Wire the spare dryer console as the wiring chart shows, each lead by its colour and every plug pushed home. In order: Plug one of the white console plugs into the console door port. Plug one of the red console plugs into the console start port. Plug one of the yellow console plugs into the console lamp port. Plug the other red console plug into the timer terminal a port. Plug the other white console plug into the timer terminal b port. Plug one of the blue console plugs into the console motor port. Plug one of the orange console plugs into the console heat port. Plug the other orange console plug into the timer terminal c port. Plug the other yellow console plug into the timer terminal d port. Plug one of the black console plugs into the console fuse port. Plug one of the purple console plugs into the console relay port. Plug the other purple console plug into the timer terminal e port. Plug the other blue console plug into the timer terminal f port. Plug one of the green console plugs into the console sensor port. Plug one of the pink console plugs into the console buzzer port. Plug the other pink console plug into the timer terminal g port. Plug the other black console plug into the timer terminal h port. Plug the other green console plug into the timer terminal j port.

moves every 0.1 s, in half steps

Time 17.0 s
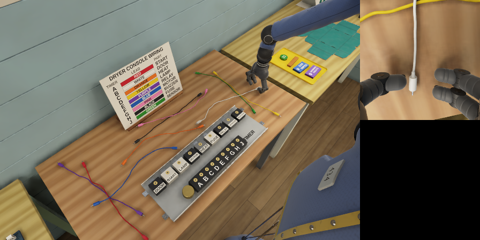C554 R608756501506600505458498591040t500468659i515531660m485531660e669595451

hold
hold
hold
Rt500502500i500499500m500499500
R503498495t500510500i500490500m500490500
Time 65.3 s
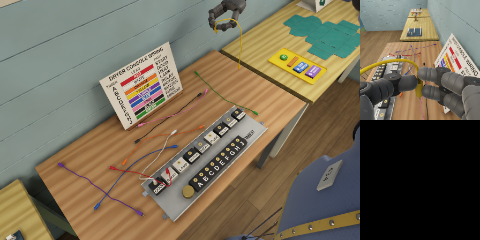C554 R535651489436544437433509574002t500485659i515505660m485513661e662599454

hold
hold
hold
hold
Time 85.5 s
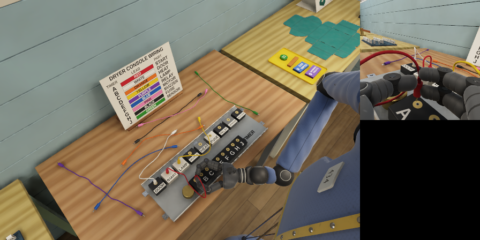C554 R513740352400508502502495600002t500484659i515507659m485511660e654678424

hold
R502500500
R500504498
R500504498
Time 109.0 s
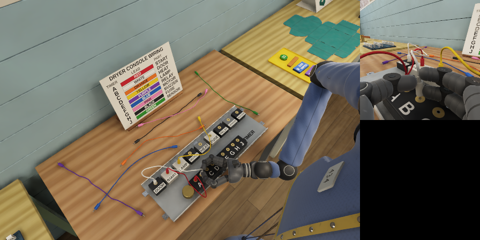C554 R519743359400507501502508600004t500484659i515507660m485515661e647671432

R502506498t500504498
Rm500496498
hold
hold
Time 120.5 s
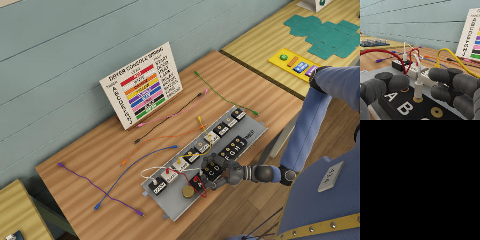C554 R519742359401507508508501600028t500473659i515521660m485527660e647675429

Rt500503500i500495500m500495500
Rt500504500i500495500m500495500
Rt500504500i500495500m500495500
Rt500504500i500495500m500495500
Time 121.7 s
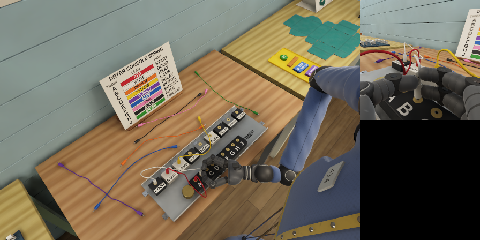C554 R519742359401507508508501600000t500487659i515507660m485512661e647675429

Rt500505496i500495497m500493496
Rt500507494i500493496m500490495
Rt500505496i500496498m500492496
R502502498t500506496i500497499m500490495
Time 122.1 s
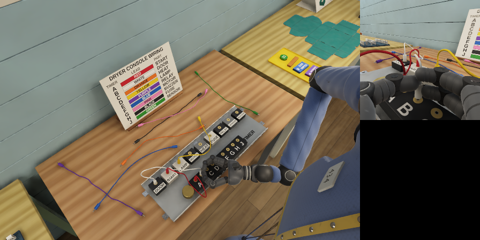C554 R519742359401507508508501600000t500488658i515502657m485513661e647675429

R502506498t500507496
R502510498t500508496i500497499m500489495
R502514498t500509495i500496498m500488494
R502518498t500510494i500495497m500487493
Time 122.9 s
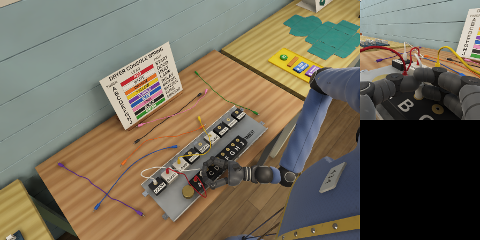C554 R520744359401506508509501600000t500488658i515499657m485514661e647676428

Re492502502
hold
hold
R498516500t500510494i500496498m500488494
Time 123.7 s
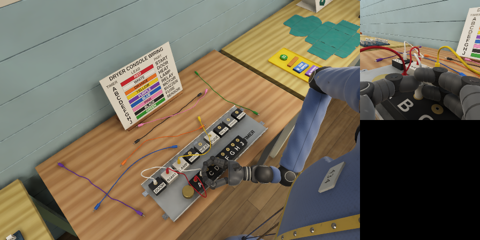C554 R520744359401507508508501600000t500487657i515501657m485514661e647676429

Rt500495500i500504500m500505500
Rt500487501i500518502m500510500
Rt500478502i500526502m500517499
Rt500481502i500523502m500512499
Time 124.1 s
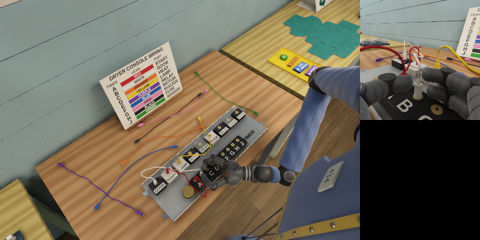C554 R519744359401507508508501600024t500474658i515516658m485525661e646676429

Rt500493501m500506499
R504498497t500501501i500506501
R522494500
R545486501t500502500
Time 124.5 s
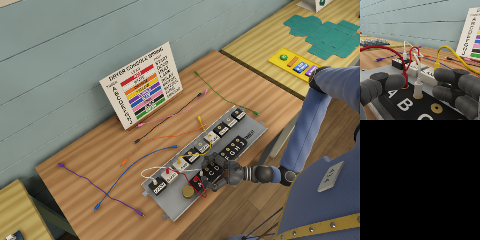C554 R521744359401507508508501600041t500467660i515530660m485531660e648675429

R566464503t500501499
R572440504e546442525
R553410501e540430535
R527386501e534428536
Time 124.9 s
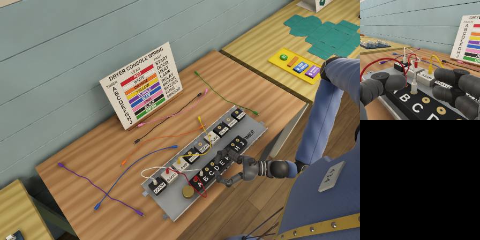C554 R534732360401508508508501600040t500468659i515530660m485531660e656664433

R508372498e530428535
R498370500e525428534
R478378513
R455394532
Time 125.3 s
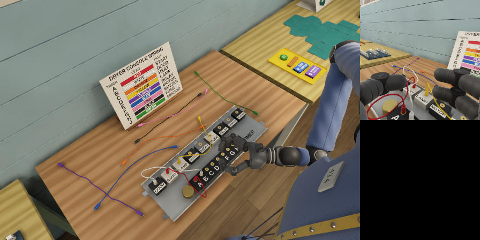C554 R534706362401508509509501600040t500468659i515530660m485531660e661650440

R429430553500498502500
R412464567
R401486575e467462529
R405494575502500500500e464468526
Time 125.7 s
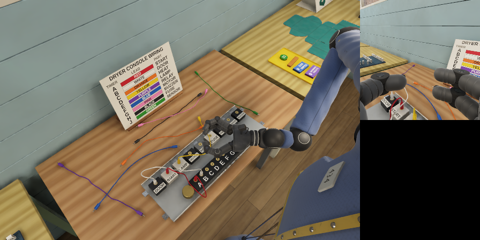C554 R516696375401507508508501600040t500468659i515530660m485531660e657641446

R424496558511500496500
R450498537525498491500
R465498519544496485500
R469498510559492480500
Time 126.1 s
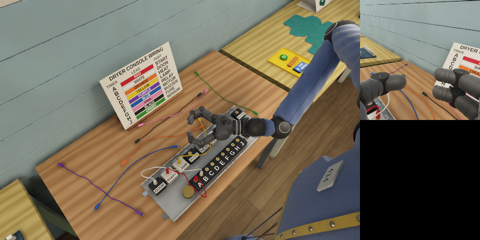C554 R503696385401512508506483598040t500468659i515530660m485531660e652637449

R471500508569490478500
R473504508572486475500
R477508507574484475500e491470514
R479510506572482475500e489470515
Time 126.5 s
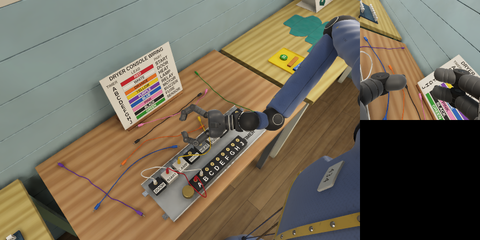C554 R497698387403524508490436576040t500468659i515530660m485531660e650633451

R481512508572480473500
R483514508570476473500
R487516505570474473500
R489518506569472476500
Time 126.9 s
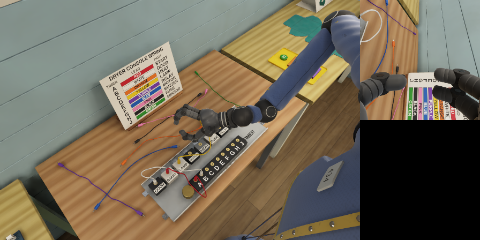C554 R493702389408538508466411530040t500468659i515530660m485531660e647629453

R491520506569468476500
R493522507566466474500e490470510
R495522507566464474500e488468513
R497522507564462475500
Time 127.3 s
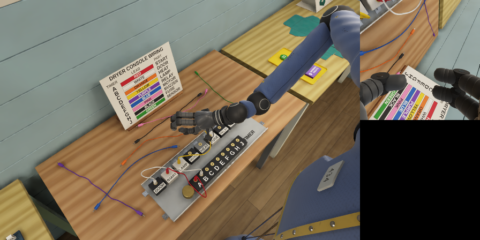C554 R492707392413549508450417475040t500468659i515530660m485531660e644626455

R499522506562460475500
R499520506560458473500
R501520506560456473500
R502520508558454476500
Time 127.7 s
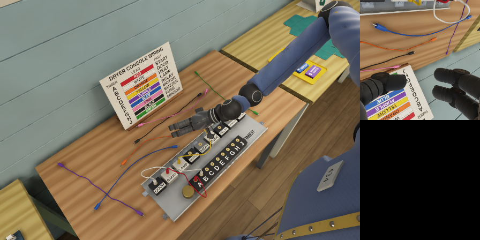C554 R492713393421561507454449428040t500468659i515530660m485531660e641623457

R504520507556452476500
R504518507556450474500e473480510
R502516508554450475500e467480511
R500516508552448475500
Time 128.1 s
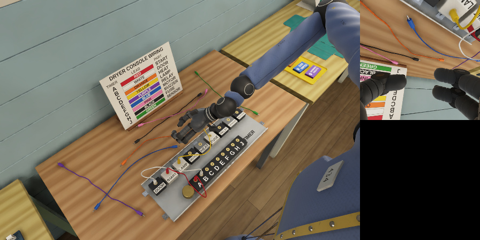C554 R493718396429570507481491402040t500468659i515530660m485531660e636620459

R500516508550444474500
R500514508548442474500
R499512506546442474500
R497512507544442475500
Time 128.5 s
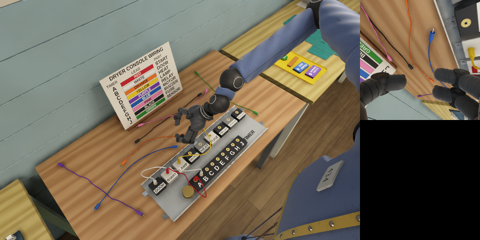C554 R493722398440580506525526407040t500468659i515530660m485531660e628618460

R495512507542440475500e445484509
R495512505540438476500
R493510506538436476500
R492512502536434474500
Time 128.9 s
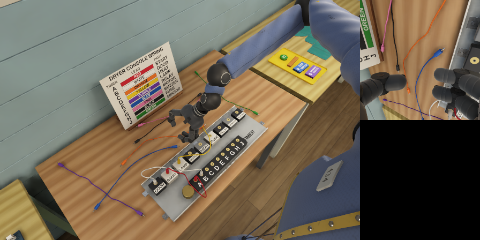C554 R492725400451587506568542440040t500468659i515530660m485531660e616616462

R490512502534434475500
R488514500530432476500e435488503
R488514500528430476500e435486501
R487514498526430478500e434488497
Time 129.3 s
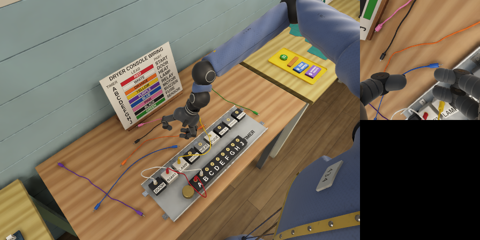C554 R490729401464593504593537491040t500468659i515530660m485531660e602613462

R489516496524430479500
R489518496522428477500
R489518496520428478500
R489520494518428478500
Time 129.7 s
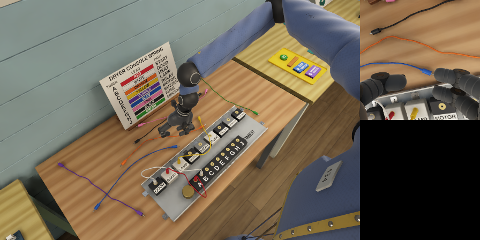C554 R488733401476597504587519545040t500468659i515530660m485531660e588612461

R490522492516426476500e429488490
R490524490512426477500
R490526490510426478500
R492528491506424478500
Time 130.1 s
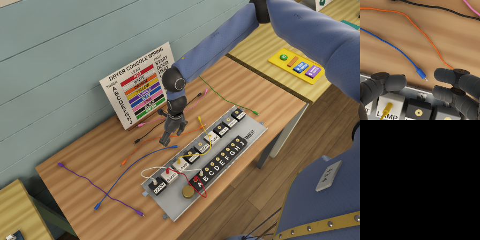C554 R486739400491599503551502586040t500468659i515530660m485531660e573611458

R494530491504424479500
R496530491502430481500e439500480
R498518492502456487500
hold
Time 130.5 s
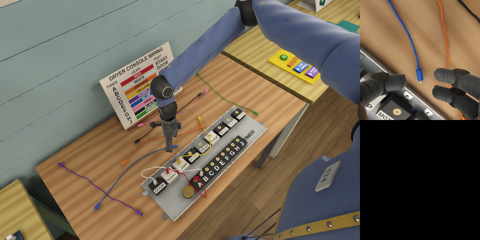C554 R485745399502600503506497600040t500468659i515530660m485531660e561610454

hold
hold
R499510496499482496500
R497524495498464490500
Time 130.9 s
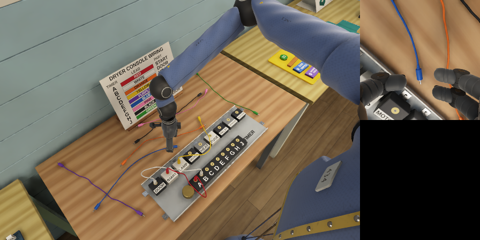C554 R485746399503600503501497600040t500468659i515530660m485531660e559611453

R497536495498470492500
R497538496499486496500
R502524498
hold
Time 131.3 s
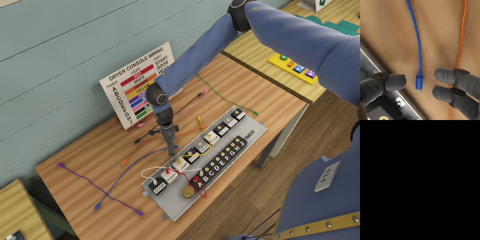C554 R484754398507600502486499599040t500468659i515530660m485531660e555614451

hold
hold
R502500498t500504500i500496500m500496500
R502504500t500505500i500495500m500495500
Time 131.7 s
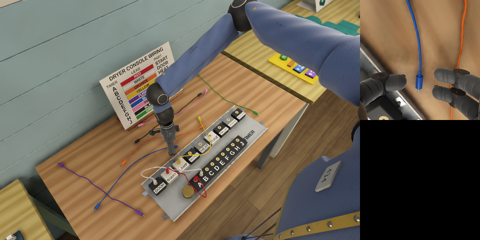C554 R485754398507600502486499599038t500469659i515529660m485530660e555614451

R502508500502502502500m500495500
R502510500t500503500i500495500m500495500
R502512498t500502500i500495500m500495500
R502514498t500503500i500495500m500495500
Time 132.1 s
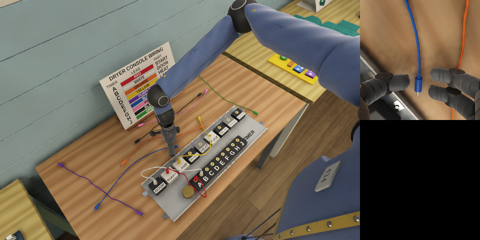C554 R485756399506600503487498599027t500474659i515523660m485523660e555616450

R500512498t500503500i500495500m500495500
R500508498t500504500i500495500m500495500
Rt500504500i500495500m500495500
R501500496t500504500i500495500m500495500
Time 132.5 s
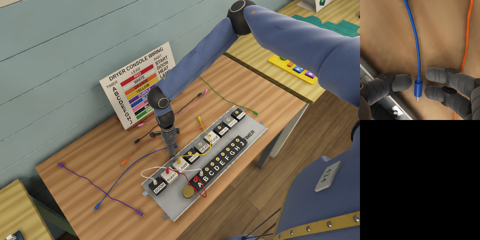C554 R485759399506600503487498599017t500478659i515517660m485517660e555617450

Rt500504500i500495500m500495500
R502498498t500504500i500495500m500495500
Rt500505499i500495500m500495500
Rt500505499i500495500m500495500
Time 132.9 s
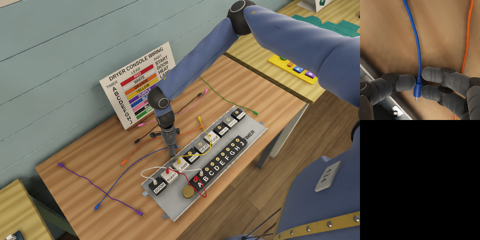C554 R485759399506600503487498599007t500482659i515511660m485512660e555617450

Rt500499500i500495500m500501500
Rt500502499i500499499m500497499
Rt500504498i500498498m500496498
hold
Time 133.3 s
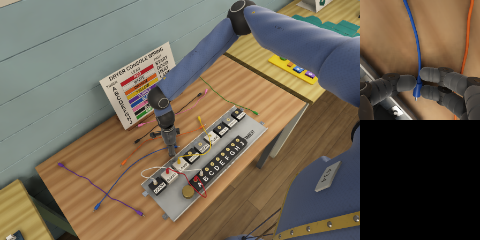C554 R485759399506600503487498599004t500483659i515509660m485511660e555617450

hold
hold
hold
R502482498
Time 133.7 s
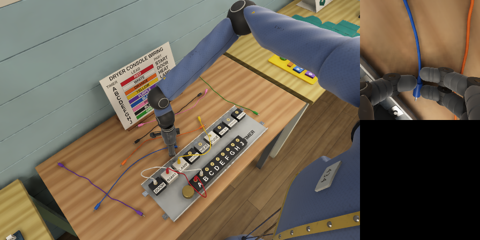C554 R485759399506600503487498599004t500484659i515509660m485511661e555617450

R502464498
R500448498498504500500
R500444502498510500500t500504498i500498499m500495498
R502454508494528501500t500505498i500497499e528478515
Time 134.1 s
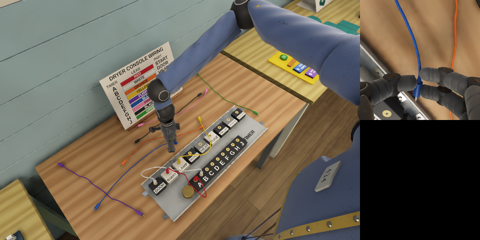C554 R485749399506600502493499600003t500484659i515509660m485511661e558613452

R501470514488546502500t500505497
R504476522484562501500t500506497i500496498m500494497
R509480525482570500500
R513482522479574498500
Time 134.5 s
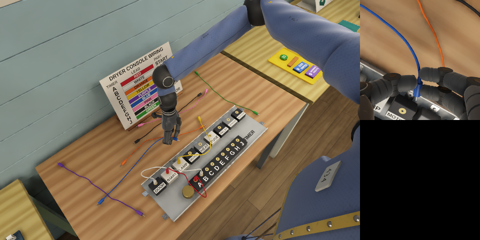C554 R486744404503599488539510592003t500484659i515508660m485511661e569612456

R516486519478576494500t500506497
R520486516478576490500m500493497
R521490514477574488500e566514511
R525492511477572486500e563512510
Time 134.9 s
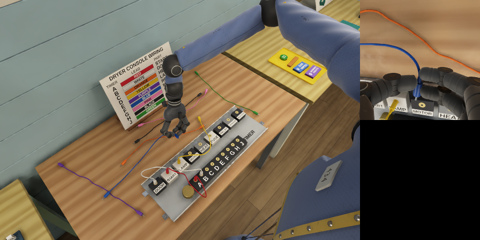C554 R490742407499596471582517555003t500484659i515508660m485511661e584615460

R528494507474572483500e563514508
R529496502473572479500
R530496498474570475500
R531496492474568473500
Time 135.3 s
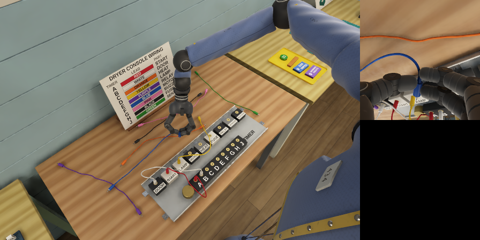C554 R496742407495590456600507503003t500484659i515508660m485511661e597618461

R533494489472566471500
R532494485471566467500
R531494481470564465500
R530492476470562461500
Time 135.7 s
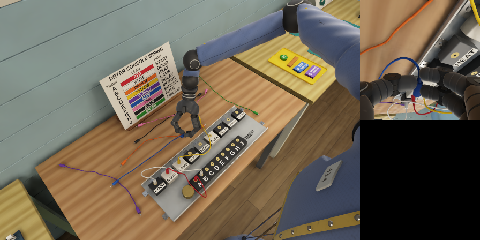C554 R503741404491580441588479458003t500484659i515508660m485511661e608622460

R529490474469560459500
R527488472469558457500e534514495
R527486470468556455500e532512496
R524484469468552452500
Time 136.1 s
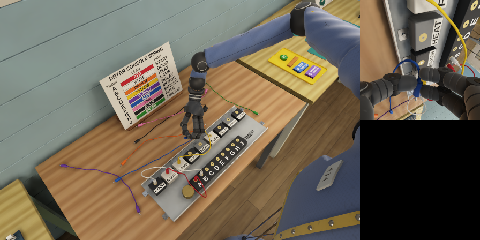C554 R508738398488569429552443436002t500484659i515508660m485511661e616625460

R522484469467550450500
R516480470467548448500
R514480471466546446500
R510480471466544444500
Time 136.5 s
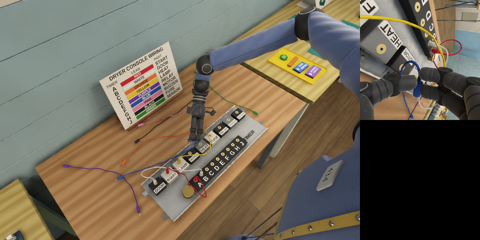C554 R511734392486556418501418443002t500484659i515508660m485511661e621629458

R509480472464542442500
R505478474464538442500
R502480479463534440500e501520494
R498482482465532438500e496524493
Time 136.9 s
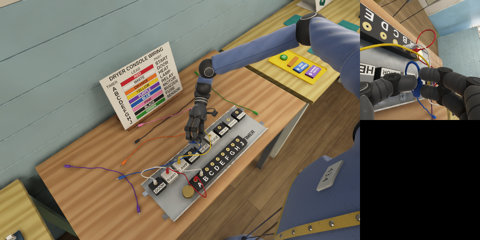C554 R512730387483540410451417472002t500484659i515508659m485511661e624634456

R495484485464528436500
R493486487462526436500
R492490489462524434500
R490496492462520434500
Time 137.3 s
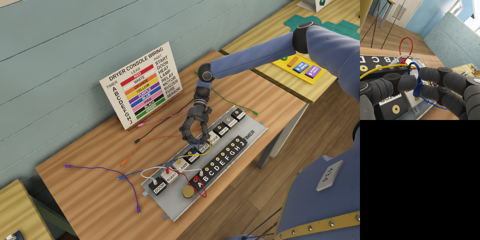C554 R510727385481524405415448504002t500484659i515508659m485511661e623642454

R487502497464516434500
R487508498467512439500
R489514498471508449500
R495530495481504467500
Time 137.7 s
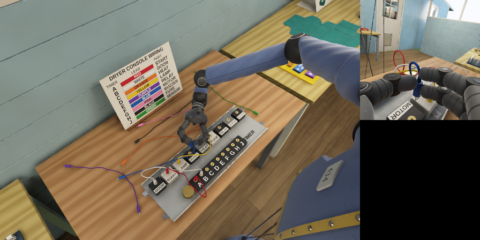C554 R508730385480510402402489518002t500484659i515508659m485511661e618651450

R499544494491502484500
R501546496
R501538496500500498500
R499520496
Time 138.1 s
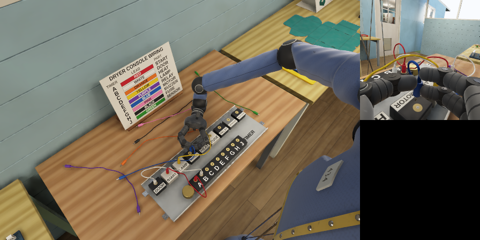C554 R508739385480507402402494519002t500484659i515508659m485511661e612656447

R501506496
hold
hold
R500496498
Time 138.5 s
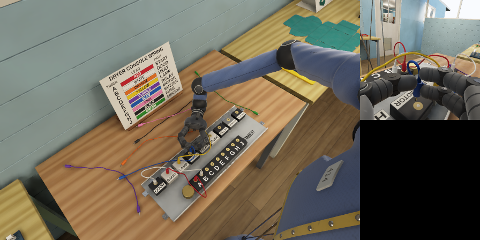C554 R508739385481508402402494519002t500484659i515508659m485511661e611657447

R498500500501500504500
R496502503502500508500e485492505
R498502500e487492505
R500500498
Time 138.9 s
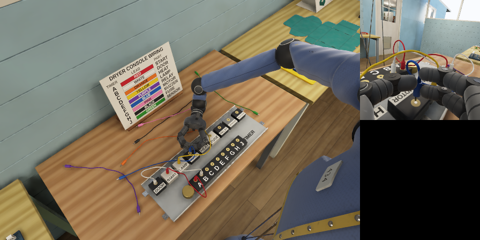C554 R507740386480508402402491519002t500484659i515508659m485511661e610656448

R501500496500500502500
R501502496
R499504494
R498504492
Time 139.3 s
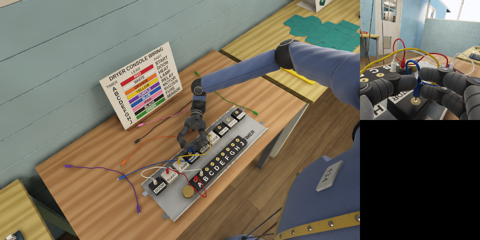C554 R507742385480507402402490519002t500484659i515508659m485511661e609656448

R501504494
R502504498
R502506498
R502506498
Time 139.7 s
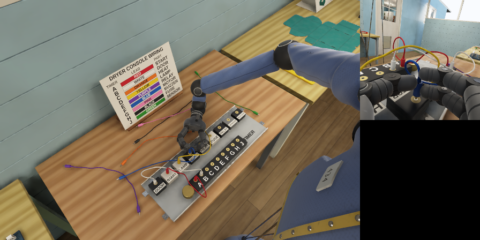C554 R507743385480507402402490519002t500484659i515507659m485511661e609657447

R502504498
hold
hold
hold
R502502498t500508496i500496498m500492496
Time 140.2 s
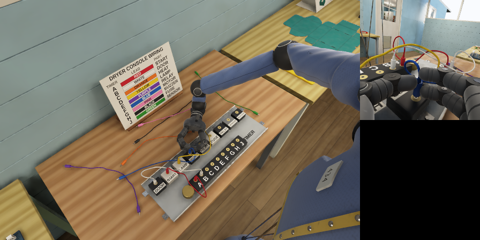C554 R507743385480508402402490519002t500484659i515507659m485511661e608657447

R502506498t500512493i500492496m500489494
R501510496t500514492i500491495m500487493
R503512495i500491495
R504514497t500514491
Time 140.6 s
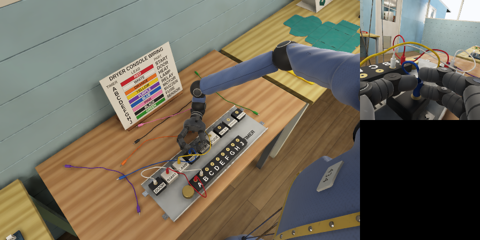C554 R507745385480508402402490519001t500485659i515506659m485511661e607658447

R502514498i500491495
hold
hold
R501510496
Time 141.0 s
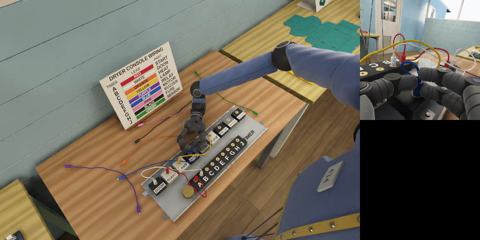C554 R507745385480507402402490519001t500485659i515506659m485511661e606658447

R501512496
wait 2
R503508495t500512492i500494496m500490494
R503504495t500501497i500506499m500501497
R501500496t500488500i500517501m500514499
